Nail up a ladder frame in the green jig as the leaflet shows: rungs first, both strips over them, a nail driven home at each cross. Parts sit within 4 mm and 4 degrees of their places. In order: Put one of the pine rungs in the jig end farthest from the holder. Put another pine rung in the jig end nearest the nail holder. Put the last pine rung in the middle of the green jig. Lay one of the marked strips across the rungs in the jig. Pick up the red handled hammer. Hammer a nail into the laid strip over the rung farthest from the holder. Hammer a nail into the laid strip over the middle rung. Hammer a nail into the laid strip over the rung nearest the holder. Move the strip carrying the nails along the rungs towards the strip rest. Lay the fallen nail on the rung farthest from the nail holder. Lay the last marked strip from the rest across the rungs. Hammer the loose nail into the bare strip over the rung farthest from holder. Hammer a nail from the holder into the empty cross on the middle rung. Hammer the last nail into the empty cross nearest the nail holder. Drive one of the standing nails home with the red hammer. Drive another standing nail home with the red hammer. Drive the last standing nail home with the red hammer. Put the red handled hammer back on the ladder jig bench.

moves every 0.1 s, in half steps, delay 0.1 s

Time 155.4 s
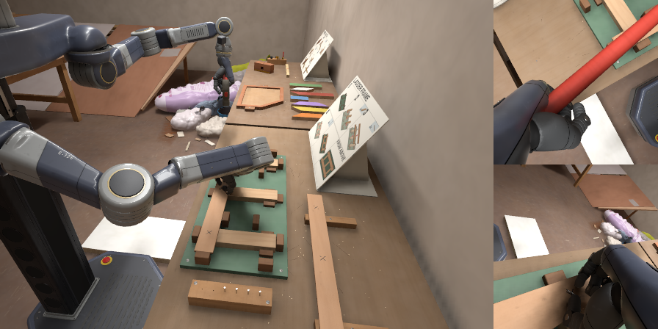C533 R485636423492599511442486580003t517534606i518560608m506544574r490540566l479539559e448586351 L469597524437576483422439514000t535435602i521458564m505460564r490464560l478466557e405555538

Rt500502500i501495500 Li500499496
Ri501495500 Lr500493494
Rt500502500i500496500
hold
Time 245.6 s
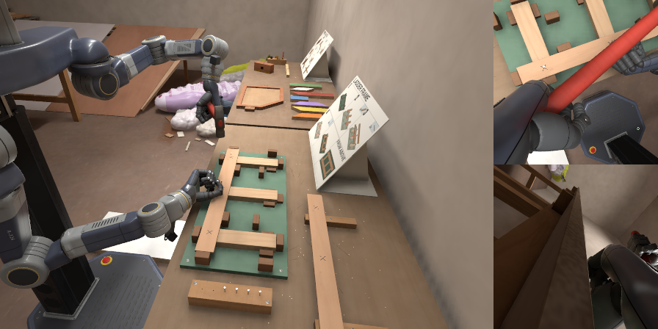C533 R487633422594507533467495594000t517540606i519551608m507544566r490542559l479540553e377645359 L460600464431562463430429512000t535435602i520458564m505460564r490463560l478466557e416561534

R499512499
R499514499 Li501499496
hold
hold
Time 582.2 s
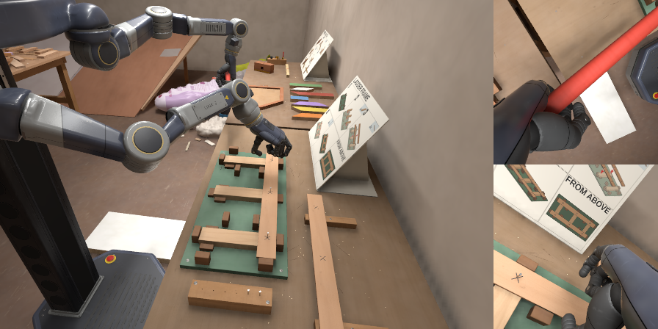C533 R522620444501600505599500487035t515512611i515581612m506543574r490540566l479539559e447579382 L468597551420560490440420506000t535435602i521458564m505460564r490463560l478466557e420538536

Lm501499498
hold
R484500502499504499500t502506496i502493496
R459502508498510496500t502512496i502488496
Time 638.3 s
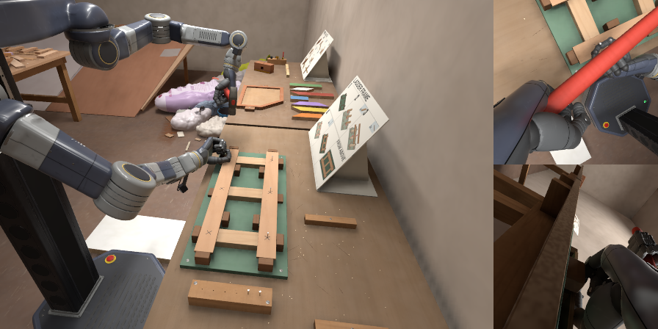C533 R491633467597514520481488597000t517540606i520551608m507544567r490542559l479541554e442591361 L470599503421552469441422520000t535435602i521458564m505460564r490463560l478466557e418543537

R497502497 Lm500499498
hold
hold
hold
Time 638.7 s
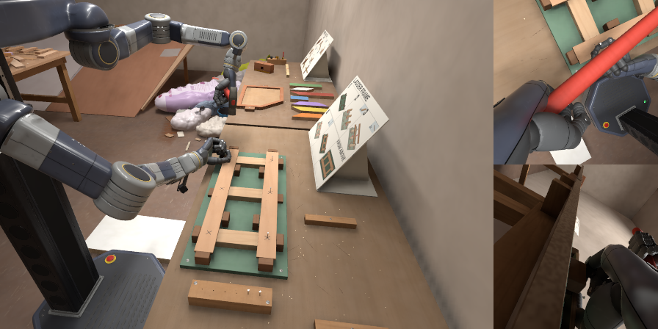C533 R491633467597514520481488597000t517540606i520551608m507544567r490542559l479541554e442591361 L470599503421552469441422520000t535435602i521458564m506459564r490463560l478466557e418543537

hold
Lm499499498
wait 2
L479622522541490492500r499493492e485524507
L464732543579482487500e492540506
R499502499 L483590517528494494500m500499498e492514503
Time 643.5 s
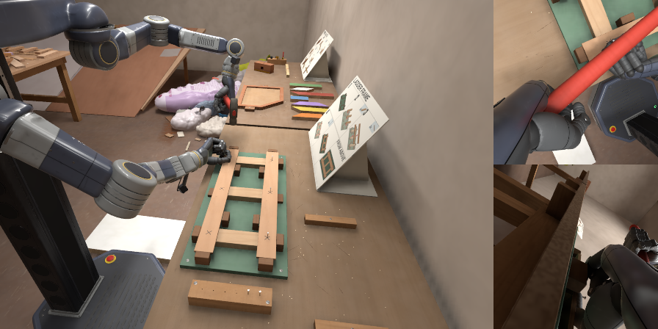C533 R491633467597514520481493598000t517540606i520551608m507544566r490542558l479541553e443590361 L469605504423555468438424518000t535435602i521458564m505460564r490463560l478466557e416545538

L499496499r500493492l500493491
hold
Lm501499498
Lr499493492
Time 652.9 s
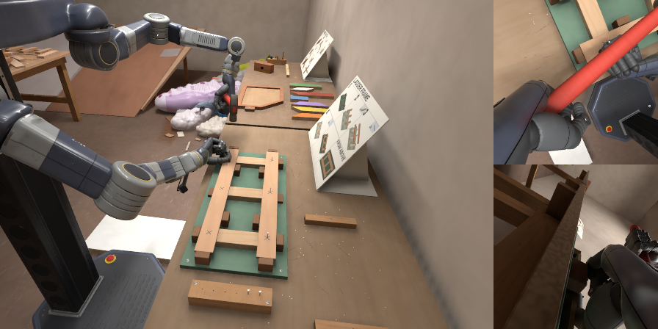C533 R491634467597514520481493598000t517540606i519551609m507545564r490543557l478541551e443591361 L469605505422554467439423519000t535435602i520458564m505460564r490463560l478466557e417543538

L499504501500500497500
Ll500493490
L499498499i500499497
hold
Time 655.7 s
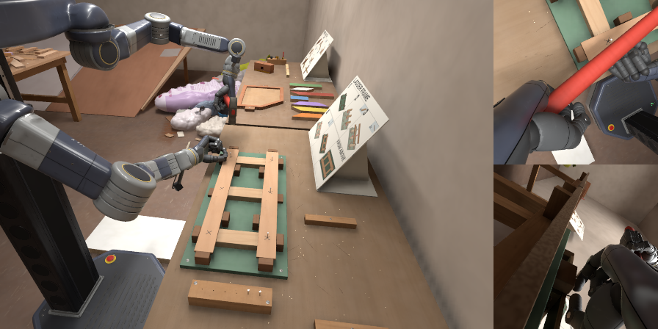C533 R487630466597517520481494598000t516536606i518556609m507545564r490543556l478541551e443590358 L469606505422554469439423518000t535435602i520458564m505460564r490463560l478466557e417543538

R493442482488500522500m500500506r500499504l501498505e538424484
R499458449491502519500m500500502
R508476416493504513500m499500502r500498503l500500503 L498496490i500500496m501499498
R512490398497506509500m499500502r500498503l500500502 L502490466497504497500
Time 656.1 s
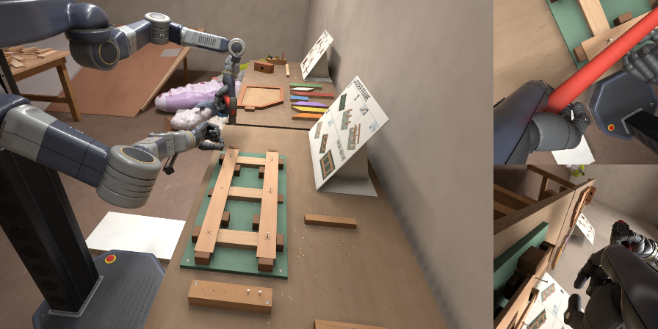C533 R485620461593532518482499598001t517535606i518559608m507544570r490541561l479539557e450576352 L469606505422554469439423518000t535435602i520458564m505460564r490463560l478466557e417543538

R512498392500508506500r500499503e478484410 L508484439496510496500
R514500392500508503500m500500502l501500501 L512480418496514496500e534494485
R516502394500508503500m500500502r500501501l501500501 L513478405496514496500e541492481
R516502394500508503500m500500502r500501501 L515478401494516497500m500498499e549496475
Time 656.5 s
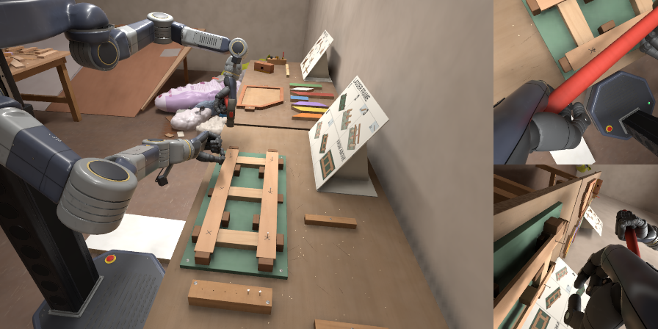C533 R488619438592537513486499599001t517536606i518559608m506544572r490540565l478539559e445572331 L471604494421555474440423522000t535435602i521458564m506460564r490463560l478466557e422542536

R513502394499508504500 L515476401493516496500e553500470
R513502394499508504500 L513478405494514494500m499499498e547502471
R513502394500508503500 L511480413494512494500m499499498e546502469
R513500394500508503500 L507484435494510497500e536502474
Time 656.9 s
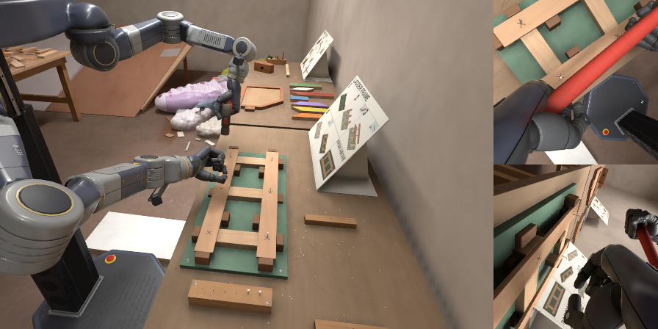C533 R491620414592540508492499600001t517536606i518559608m506543574r490540566l479539559e433569313 L474600473419556483442424530000t535435602i521458564m506459564r490463560l478466557e433540529

R513502394500508503500 L505488460494506497500e522502483
R515502395500508503500 L502494483
R515500395499508504500 L498496496i500499496r500493492
R515502395499506504500
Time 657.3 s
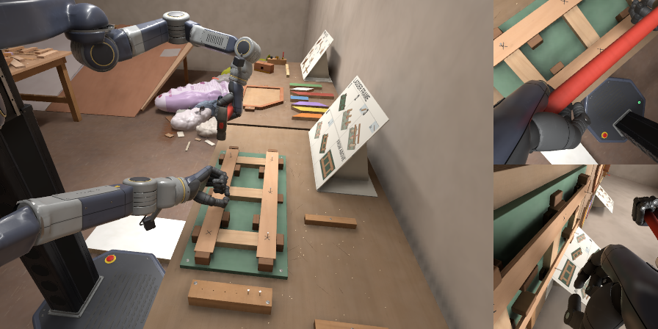C533 R494620390591541502498499600001t517536606i518559608m506543574r490540566l479539559e414569299 L475598463418556487443425534000t535435602i521458564m505460564r490463560l478466557e439540524

R515502395500506503500 Lm500499498
R515502395500508503500
R515502395500508503500
R515500395500508503500
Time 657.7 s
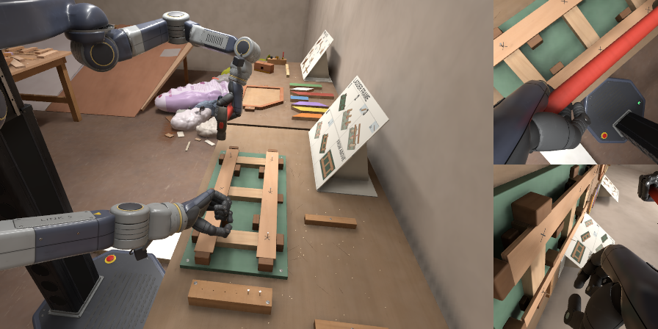C533 R497621366590544498503499600001t517536606i518559608m506543574r490540566l479539559e396571293 L475598463418556486443425534000t535435602i521458564m505460564r491463560l478466557e439540525

R515504398499508504500
R516516408499506504500 Ll499493491
R517528425499506501500 Lr499493492
R515542456500504500500 Lm501499498
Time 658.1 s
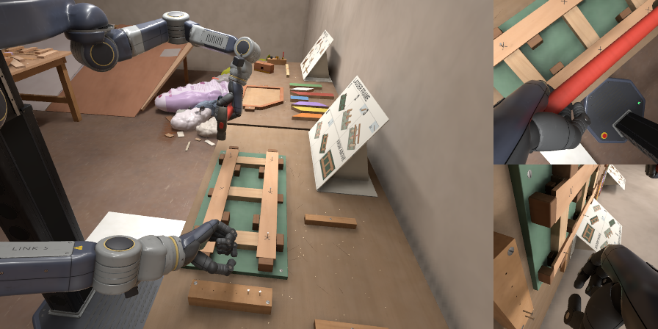C533 R500623344588547493508500600001t517536606i518559608m506543574r490540566l479539559e386575293 L475598463418556486443425534000t535435602i521458564m505460564r491463560l478466557e439540525

R512550481
R510546496 Ll500493491
R506534500
R500518500 Lm500499498
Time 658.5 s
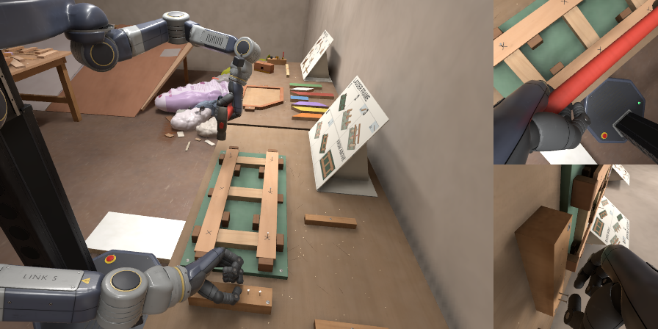C533 R504633337588547492510500600001t517536606i518559608m506543574r490540566l479539559e386584297 L475598463418556486443425534000t535435602i521458564m506460564r490463560l478466557e439540525

hold
Lm499499498
R499498501
R501498501
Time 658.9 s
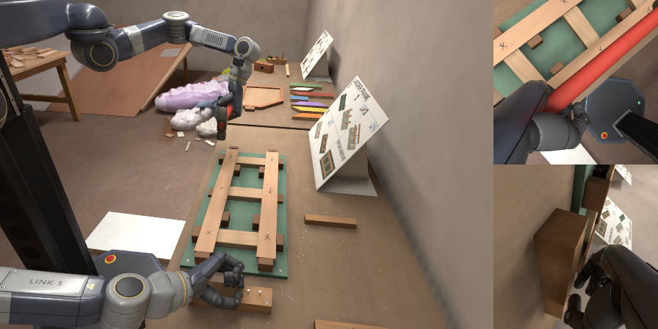C533 R504635337588547491510500600001t517536606i518559608m506543574r490540566l479539559e386586298 L475598463418556486443425534000t535435602i521458564m505460564r490463560l478466557e439540525

R510498501
R514500500
R511500500
R507500501
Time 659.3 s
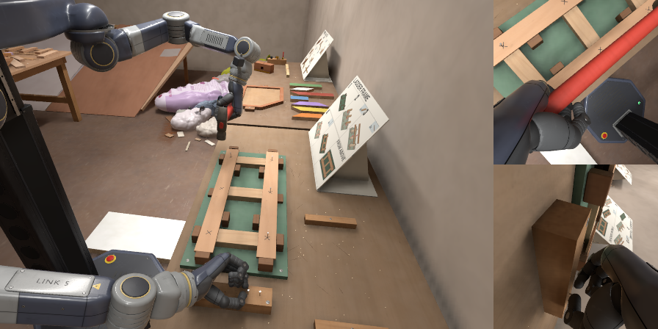C533 R506636337588547491510500600001t517536606i518559608m506543574r490540566l479539559e388586298 L475598463418556486443425534000t535435602i521458564m505460564r490463560l478466557e439540525

hold
R499498501499500501500
hold
R497498500500500500500
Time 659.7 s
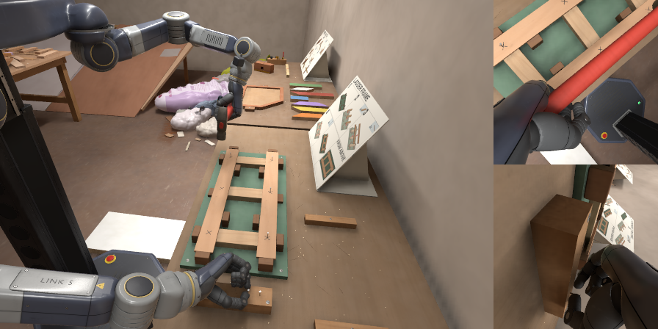C533 R507636337588547491510500600001t517536606i518559608m506543574r490540566l479539559e390586298 L475598463418556486443425534000t535435602i521458564m505460564r490463560l478466557e439540525

hold
Lm500499498
hold
hold
R499498501 Lm501499497
hold
R499498501
Lm500499498l500493490
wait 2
R497500500
R496500499
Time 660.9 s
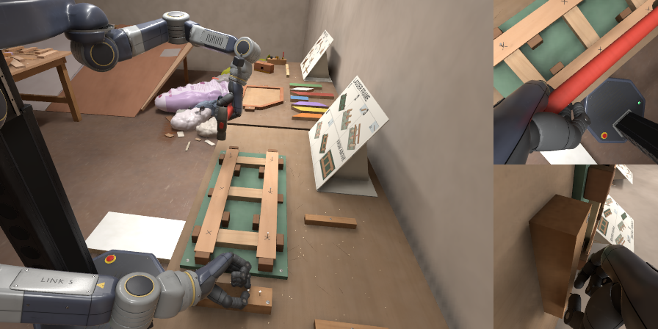C533 R507636337588547491510500600001t517536606i518559608m506543574r490540566l479539559e390585298 L475598463418556486443425534000t535435602i521458564m506460564r490463560l478466557e439540525

Lm499499498
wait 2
Rt500504500i501494500
Lr499493493
Ri501494499 Ll499493491
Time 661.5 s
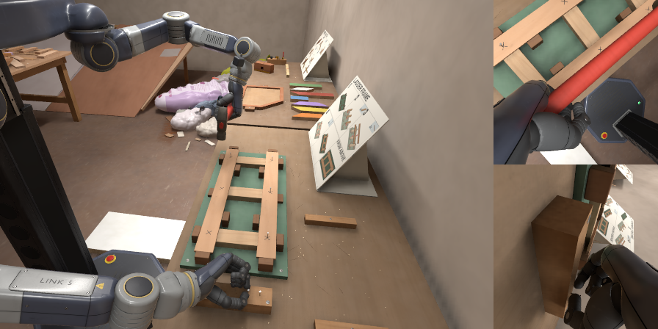C533 R507636337588547491510500600000t517536606i518558609m506543574r490540566l479539559e390586298 L475598463418556486443425534000t535435602i521458564m505460564r490463560l478466557e439540525

Rt500499500i500495499
Rt500500499i500498498 Lm500498499
Rt501504497i501496497m500500498r500500498l500500498
Rt501506497i501494497m500500497r500500497l500500497 Lr499493492
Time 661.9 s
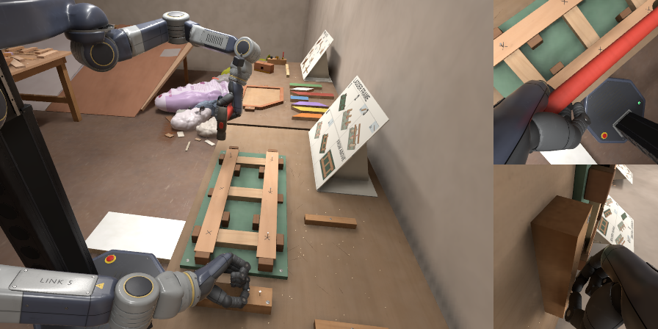C533 R507636337588547491510500600000t517538606i519552608m506543574r490540566l479539559e390586298 L475598463418556486443425534000t535435602i521458564m505460564r490463560l478466557e439540525

Ri501495498m500500497r500500497
Rt501503499i501497499m500500497r500500497l501500497
Ri500498499m500500497r500500497
R499494501i500497499m500500497r500500497l500501498 Lm501499498l500493490
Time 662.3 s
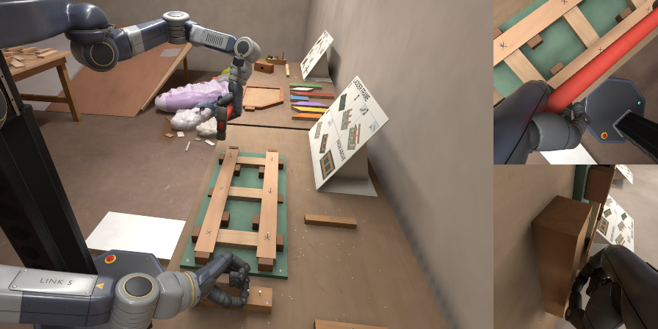C533 R507636337588547491510500599000t518539606i520551607m506544570r490540562l479539556e390586298 L475598463418556486443425534000t535435602i521458564m505459564r490463560l478466557e439540525

R499490501t500504498m500500497l500501498
R499486501i501497498m500500497r500501498
R499486499 Lm500499498
R499488499t500503499m500501499r499501499
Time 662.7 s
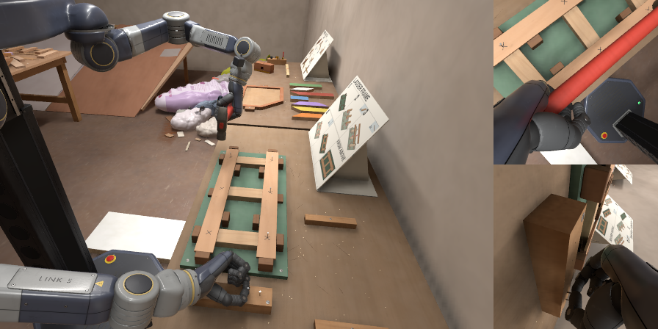C533 R507634337588547491510500600000t518539606i519551608m506544566r490540559l479540553e390584298 L475598463418556486443425534000t535435602i521458564m506460564r490463560l478466557e439540525

R500490500m500501500
Rm500500501r500501500
Rr500501501
R497498500 Lm499499497
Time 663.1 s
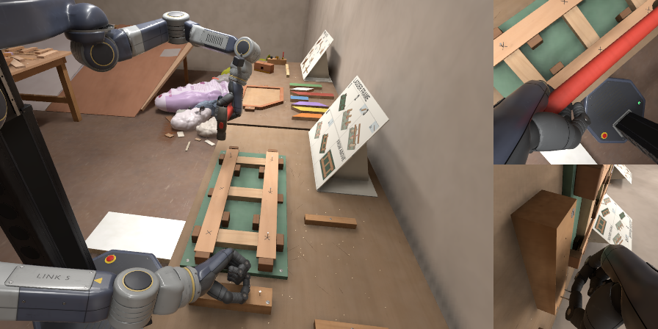C533 R507633337588547491510500600000t517540606i520551608m506544566r490541558l479540553e390583297 L475598463418556486443425534000t535435602i521458564m506460564r490463560l478466557e439540525

hold
R497496500 Lr500493492
R497480500 Lm500499498
R496456502
R490446516500496497500
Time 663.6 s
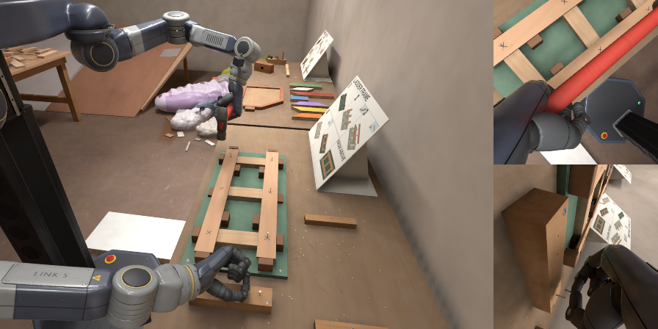C533 R507630337588547491510500599000t517540606i520551608m506544566r490542559l479540553e390582296 L475598463418556486443425534000t535435602i521458564m505460564r490463560l478466557e439540525

R482450536501494496500
R476466557501490496500
R471486577500486494500
R468496588501486493500
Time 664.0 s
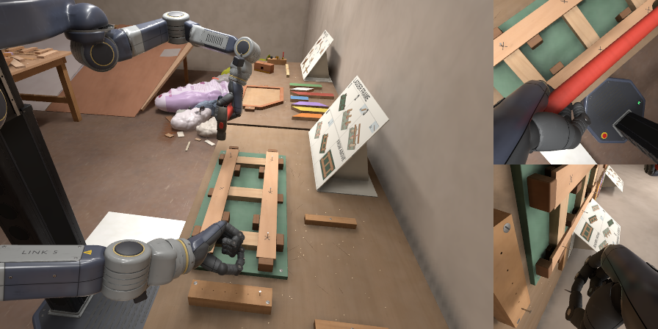C533 R504621347589545497504500600000t517540606i520551608m506544566r490542559l479540553e390575293 L475598463418556486443425534000t535435602i521458564m505460564r490463560l478466557e439540525

R467498590503486491500 Lr499493492
R465500589501486493500 Li500499497
R465500589501486493500
R468498588501484493500
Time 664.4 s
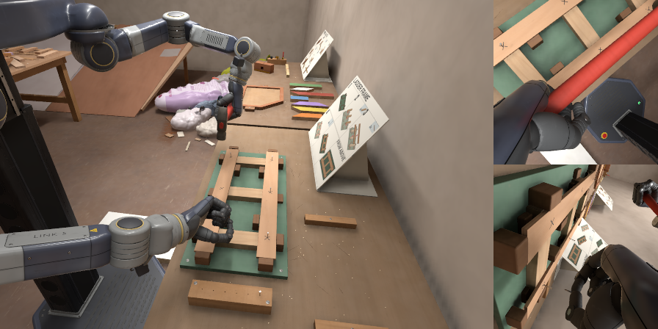C533 R497621367591540507493499600000t517540606i520551608m506544566r490542559l479540553e391578295 L475598463418556486443425534000t535435602i521458564m505460564r490463560l478466557e439540525

R468498588501484493500t501502500m500500501l500500501
R467498587501486493500
R467498587501486493500 Lm501498499
R467498587501484493500 Li500499496
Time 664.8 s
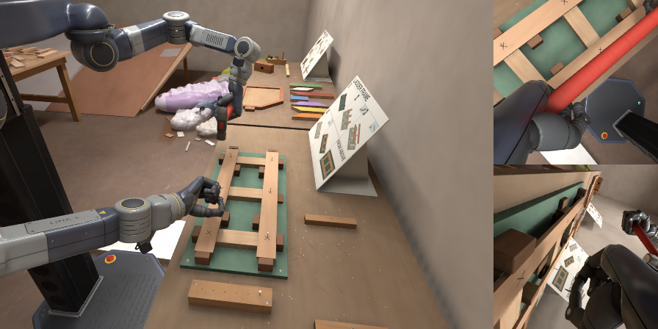C533 R490620387592535517482499598000t518540606i520551607m506544567r490542560l478540554e396582298 L475598463418556486443425534000t535435602i521458564m505460564r490463560l478466557e439540525

R467500587501484493500
R467500587501486493500 Lm500499498
R467498587501486493500
R475506578503486491500
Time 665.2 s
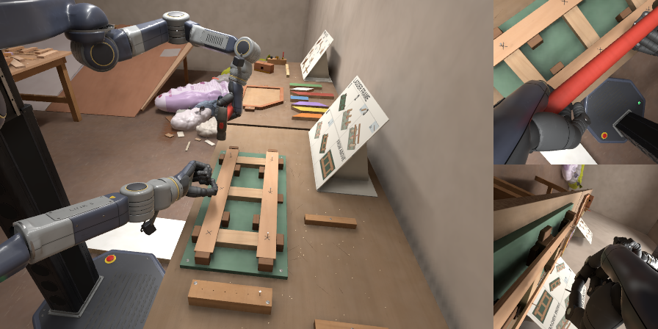C533 R484620408591530528471499596000t518540606i520551607m506544567r490542560l478540554e405586303 L475598463418556486443425534000t535435602i521458564m506459564r490463560l478466557e439540525

R486520567504490490500
R500530547504494490500t501502499i500497498 Lm499499498l500493491
R509534525504496490500e439588564
R513532510505500491500e428584567
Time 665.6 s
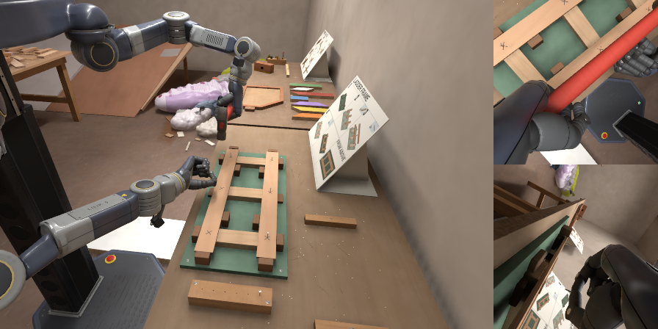C533 R483625421591522535465499594000t518540606i519551607m506544567r490542560l478540554e406598313 L475598463418556486443425534000t535435602i521458564m505460564r490463560l478466557e439540525

R511530505505500491500e439564564
R507520504e466536542
R501508501501500499500e489512517 Lm500499498
hold
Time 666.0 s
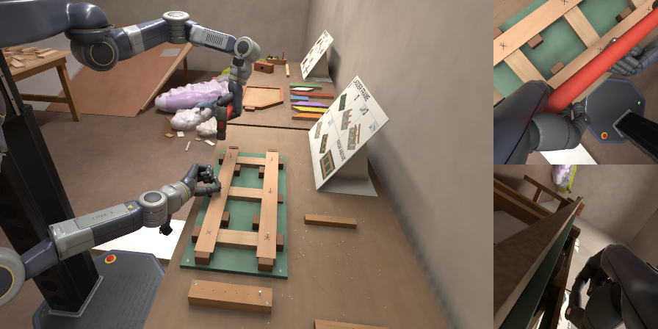C533 R485630422592517535464498593000t518540606i519551607m506544567r490542560l478540554e393613326 L475598463418556486443425534000t535435602i521458564m505460564r490463560l478466557e439540525

hold
hold
hold
R501498499504506501500
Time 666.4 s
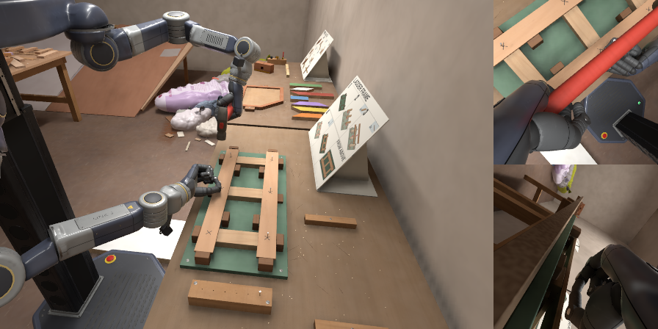C533 R485631422592517535465498594000t518540606i519551607m506544567r490542560l478540554e393613326 L475598463418556486443425534000t535435602i521458564m505460564r490463560l478466557e439540525

R504496498507510501500
R503496500507510501500
R501498499507508501500
R500502500 Lm501499498
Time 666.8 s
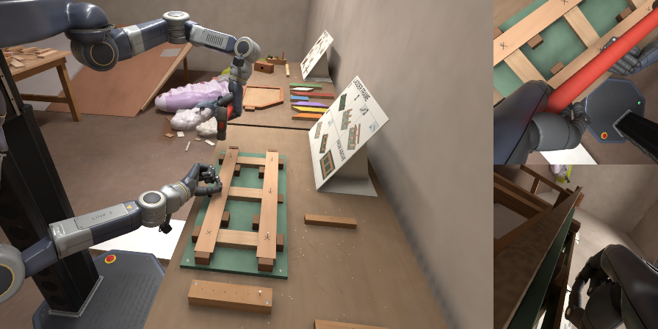C533 R486630422594516530471493595000t518540606i519551607m506544567r490542560l478540554e390615329 L475598463418556486443425534000t535435602i521458564m505460564r490463560l478466557e439540525

R499504499 Li499499496
R499504499
R499504499
R496504499 Li500499496m500499498
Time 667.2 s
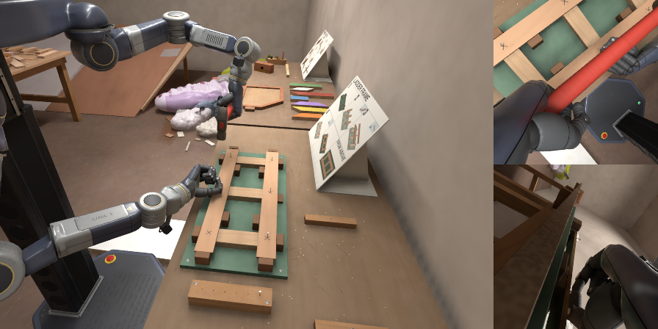C533 R487631422594516529472492596000t518540606i519551607m506544567r490542560l478540554e388616331 L475598463418556486443425534000t535435602i520458564m506460564r490463560l478466557e439540525

R496504499
R497504500i501496498 Lm499499498
R499506499t500503499m500500499r500500499l500500499
hold
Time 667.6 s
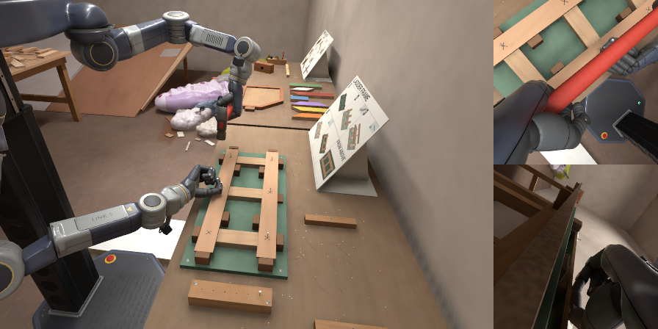C533 R486631422594516529472492596000t518540606i520551607m506544567r490542560l478540554e388617332 L475598463418556486443425534000t535435602i520458564m505460564r490463560l478466557e439540525

Ri501496497
hold
Rt500503498
Ri500495497m500500501r500500501l501500501 Li500499496
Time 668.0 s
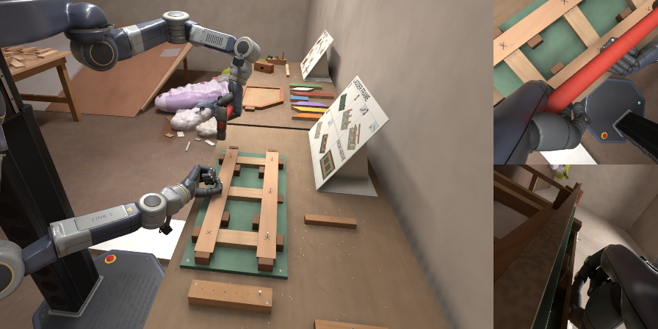C533 R486631422594516529472492596000t518540607i520551608m506544566r490542559l478540553e388617332 L475598463418556486443425534000t535435602i520458564m505460564r490463560l478466557e439540524

hold
hold
Rr500500499 Lm500499498
R497506500m500500499l500500499 Li501500496
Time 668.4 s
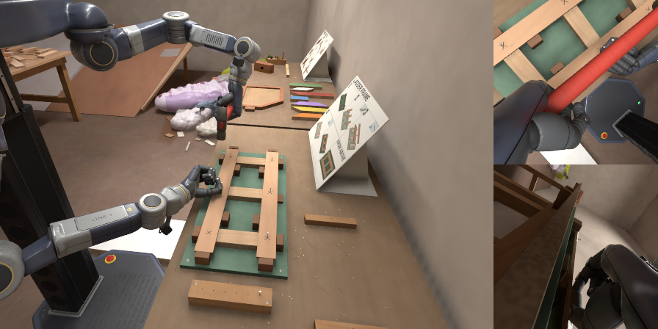C533 R486631422594516529472492596000t518540606i519551608m506544567r490542560l479540554e388617332 L475598463418556486443425534000t535435602i520458564m505460564r490463560l478466557e439540524

hold
Ri501496497m500501499r500500499 Ll499493491
hold
Li500499496
Rt501503499 Lm501499498
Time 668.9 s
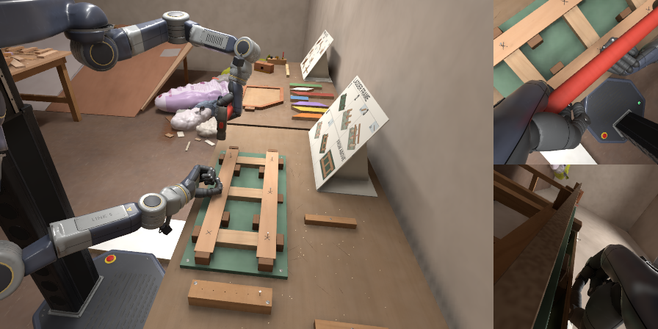C533 R486631422594516529472492596000t518540606i519551608m506544566r490542558l478540553e388617332 L475598463418556486443425534000t535435602i521458564m505460564r490463560l478466557e439540524

Li499499496
Ll500493491
hold
Rt500502499m500499501r500500501l500500501 Lm500499498
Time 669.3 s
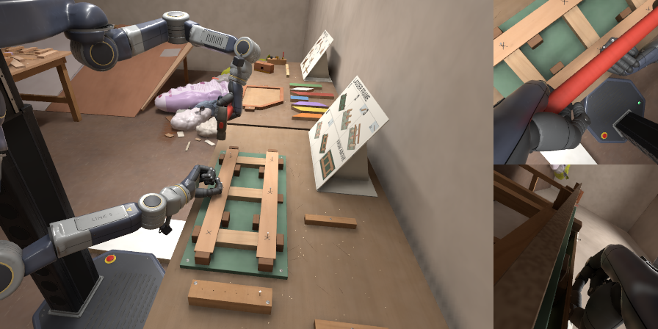C533 R486631422594516529472492596000t518540607i519551608m506545565r490542558l478540553e388617332 L475598463418556486443425534000t535435602i520458564m506460564r490463560l478466557e439540524

Ri501496498
L496496499m499499498
L480496500
L466498501
L473498502
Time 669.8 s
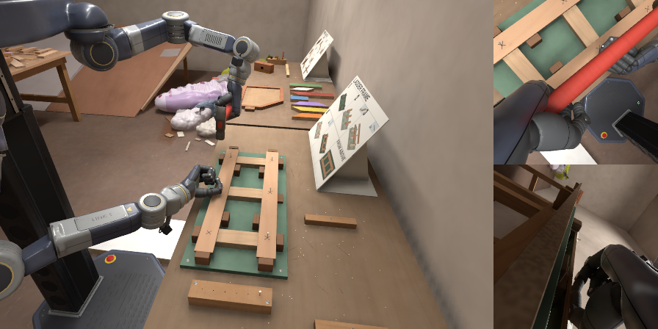C533 R486631422594516529472492596000t518540607i520551608m506544566r490542559l478540554e388617332 L474598463418556486443425534000t535435602i520458564m505460564r490463560l478466557e438540525

hold
Li500499496
hold
Lr499493493
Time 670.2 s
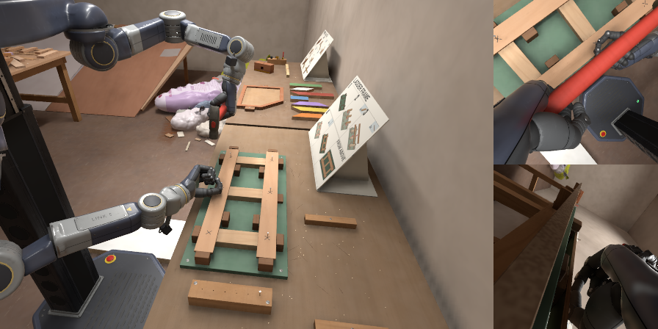C533 R486631422594516529472492596000t518540607i520550608m506544566r490542559l478540554e388617332 L470598463419556486443425534000t535435602i520458564m505460564r490463560l478466557e436540527

hold
hold
Ri500497498m500500501
R496508499
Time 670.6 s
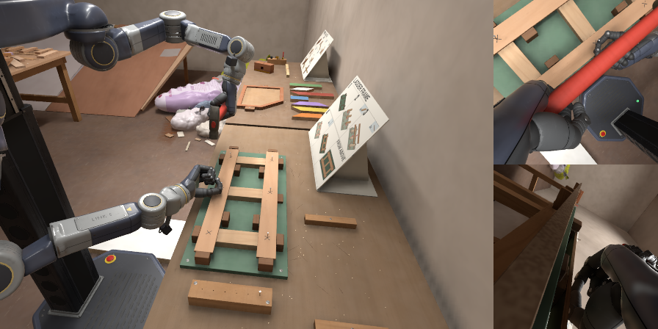C533 R486631422594516529472492596000t518540607i520550608m506544566r490542559l478540554e388617332 L470598463418556486443425534000t535435602i521458564m505460564r490463560l478466557e436540527

Rr500500501l501500501
R496506502m500500501 Lr499493492l500493490
R496508502
R496510502
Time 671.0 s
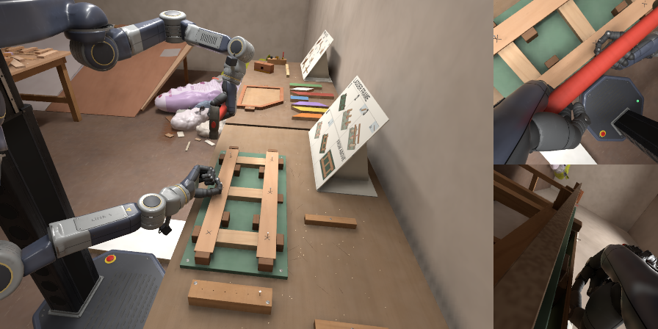C533 R486632422594516529472492596000t518540607i519551608m507543567r490542560l479540555e387617332 L470598463418556486443425534000t535435602i521458564m505460564r490463560l478466557e436540527

Lm501499498
R497512500500500500500m500500501
hold
Rt500502499r500499501 Lm500499498r500493492
